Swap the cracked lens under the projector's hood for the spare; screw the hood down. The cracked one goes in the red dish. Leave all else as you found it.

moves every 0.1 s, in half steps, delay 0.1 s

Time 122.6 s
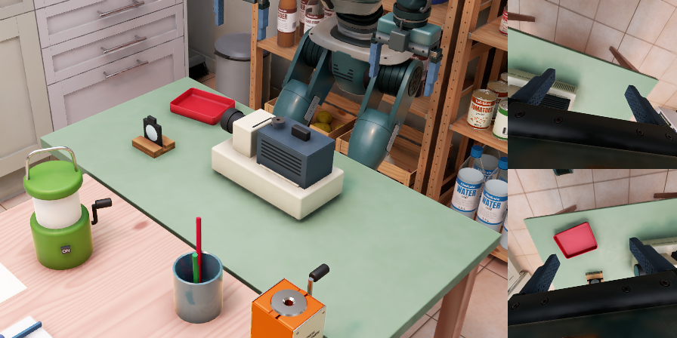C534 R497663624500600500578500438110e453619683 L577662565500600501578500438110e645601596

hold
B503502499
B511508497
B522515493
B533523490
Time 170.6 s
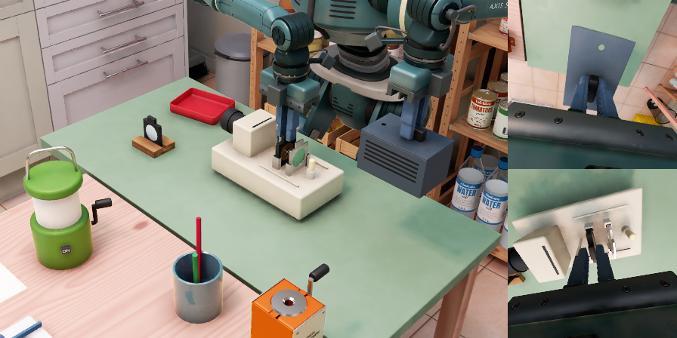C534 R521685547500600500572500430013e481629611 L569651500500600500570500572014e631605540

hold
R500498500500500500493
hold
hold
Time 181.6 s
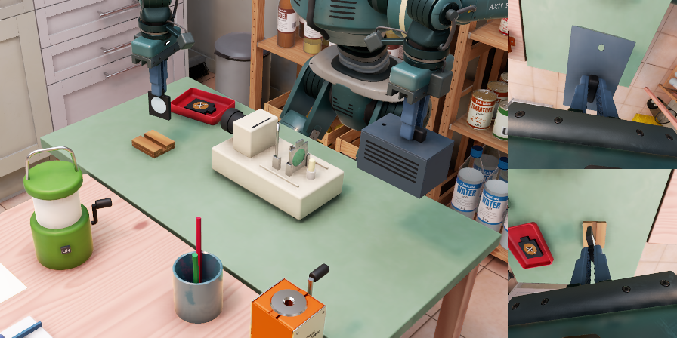C534 R458676581498600500458500409007e448602652 L569651500500600500570500572014e631605540

R544448477502462501500
R552460473500462500500
R557468470499464502500e527482468
R561478468500464503500
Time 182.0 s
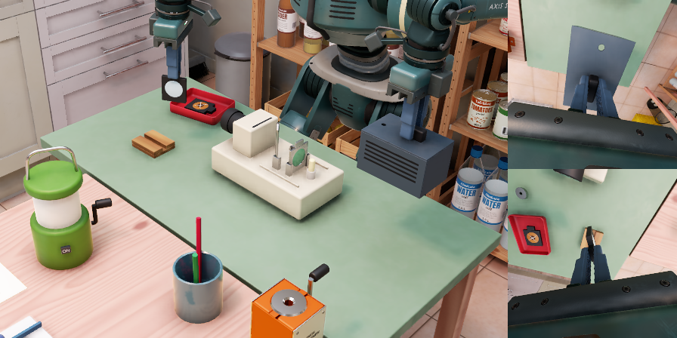C534 R468665575498600500485500401007e453599647 L569651500500600500570500572014e631605540

R568484467502464501500
R573490465500462500500
R572494462499464502500
R574496460499464502500
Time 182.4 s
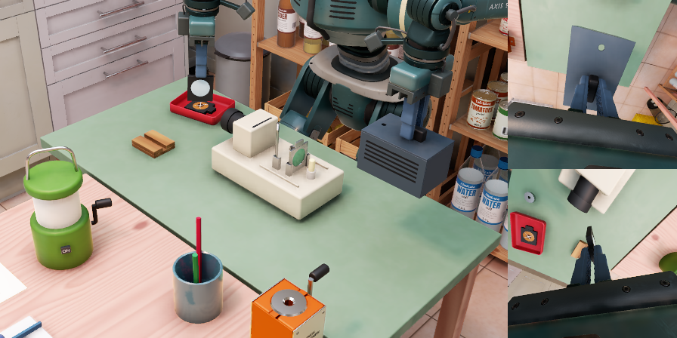C534 R482662568496600500513500401007e460598637 L569651500500600500570500572014e631605540

R575496462499464502500
R575494462499462502500e548500454
R575494462499462502500e550500454
R575496462499464502500e552506455
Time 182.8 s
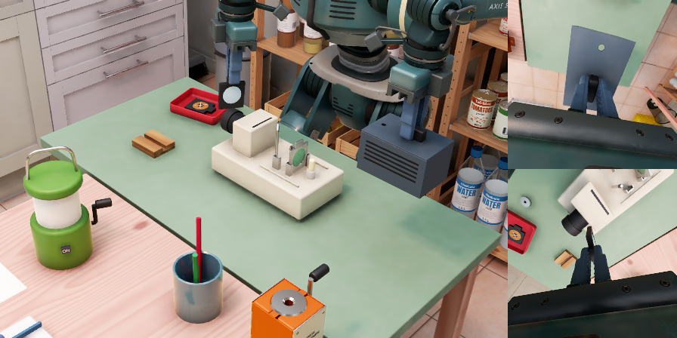C534 R498661559495600498540500408007e470599627 L569651500500600500570500572014e631605540

R574498463499464502500e553510456
R575496462499462502500
R571498463499464502500
R556516472499472502500
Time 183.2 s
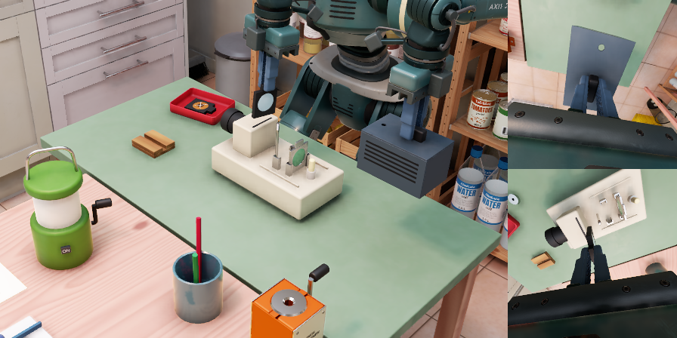C534 R514660551495600496563500422007e482601618 L569651500500600500570500572014e631605540

R537536479497482500500
R518556489498492499500
R505566497
R500556500500500500500
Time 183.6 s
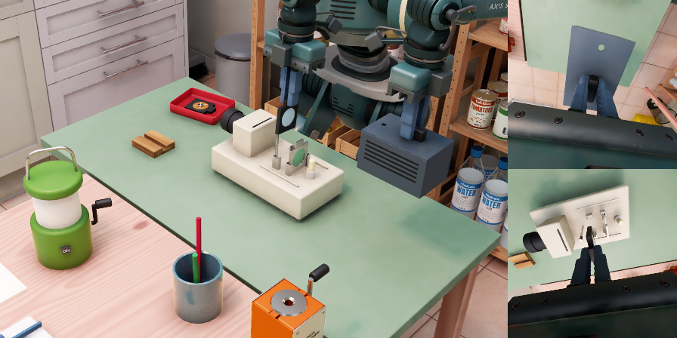C534 R521669548495600495571500430007e485607614 L569651500500600500570500572014e631605540

R500538500
R500518500
hold
hold
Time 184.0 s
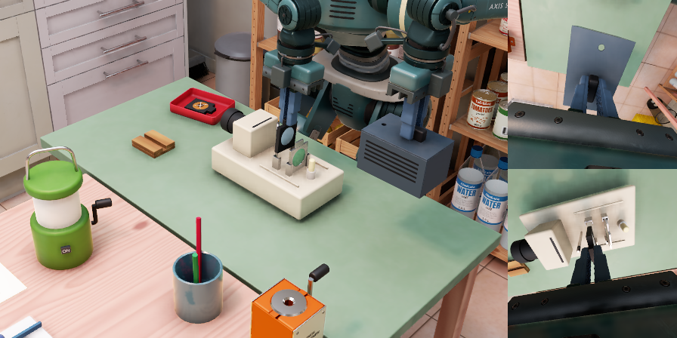C534 R521676547495600495572500430007e484610613 L569651500500600500570500572014e631605540

hold
R500500500
R500504503
R502506504
R502508504
R503508503
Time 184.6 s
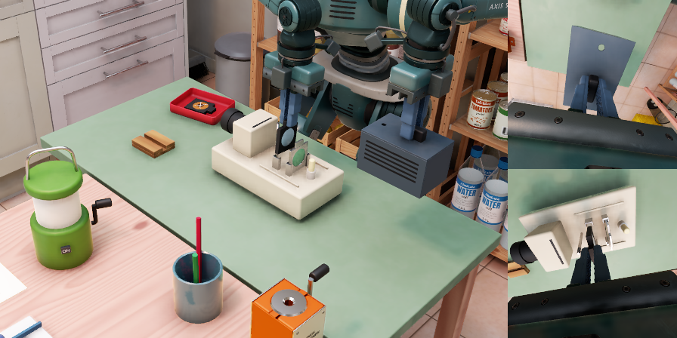C534 R521677548495600495571500430007e484610613 L569651500500600500570500572014e631605540

R503508503
R502508501
R500508500
R498508499503500497500
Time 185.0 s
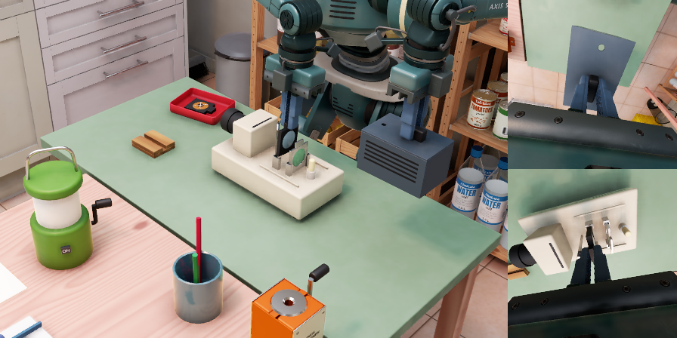C534 R522679548495600495572500430007e484611613 L569651500500600500570500572014e631605540

R498510499504500495500
R498510499504498495500
R497510497505500497500
R497510497505500497500
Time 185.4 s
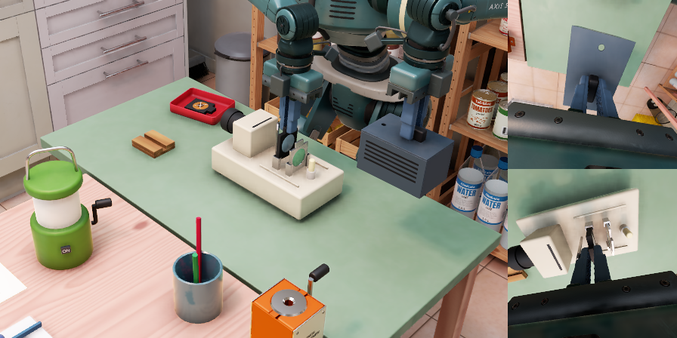C534 R521681548498600498572500431007e484613612 L569651500500600500570500572014e631605540

R498512499503500497500
R500512500
R499512502501500498500
R500510500
